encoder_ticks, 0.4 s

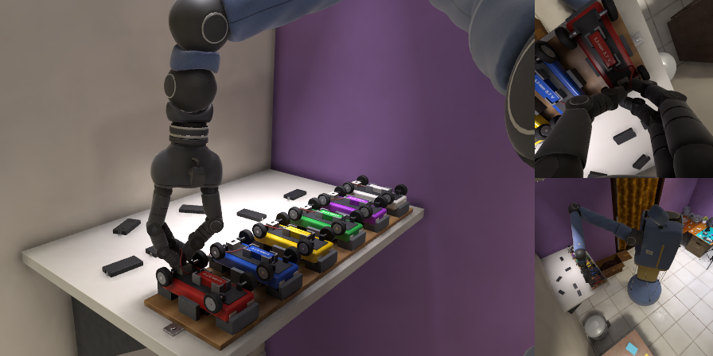R joints 9 112 -20 129 -63 12 111, 464 -573 884, 5 9 -99, 96 27 7, 0, tips 0 -6 174, 15 17 180, -15 1 174. Torso joints 588. Base. Camera 356 109 1231, -4 -95 -31, -100 3 3
2148,3319,1817,3520,1334,2182,3311,0,0,-6,174,15,17,180,-15,1,174,588,0,0,2048

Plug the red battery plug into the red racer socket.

2151,3319,1814,3526,1335,2176,3316,0,0,21,157,15,-17,163,-15,-15,165,588,0,0,2048
